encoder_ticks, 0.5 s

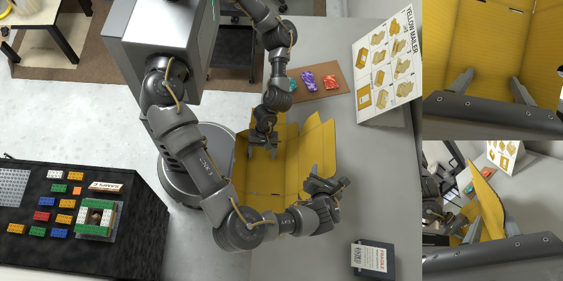R joints 69 52 -97 81 -32 37 58, 549 -253 1012, 6 82 -57, 94 -23 -24, 44. L joints 48 -6 -99 75 -46 -35 65, 346 -151 818, 5 -38 -92, -100 -7 -3, 80. Torso joints 905. Base. Camera 330 -663 2101, -14 39 -91, 98 19 -7
2838,2635,947,2967,1682,2469,2708,44,2590,1984,921,2902,1527,1654,2791,80,905,0,0,2048

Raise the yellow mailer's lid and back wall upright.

2843,2731,866,3109,1731,2446,2435,12,2587,1979,925,2871,1524,1683,2780,80,904,0,0,2048
